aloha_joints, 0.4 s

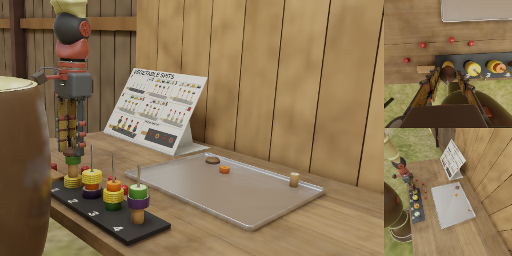R joints -17 -2 58 114 1 9 17, 331 96 118, 0 0 -100, -1 -100 0, 45. Torso joints 374. Base. Camera -137 -728 372, 72 66 -21, 69 -73 5
[-0.302, -0.030, 1.017, 1.989, 0.019, 0.163, 0.297, 0.34, 0.374, 0.000, 0.000, 0.000]

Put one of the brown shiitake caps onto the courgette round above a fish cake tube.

[-0.304, -0.029, 1.021, 1.989, 0.020, 0.156, 0.296, 0.27, 0.374, 0.000, 0.000, 0.000]
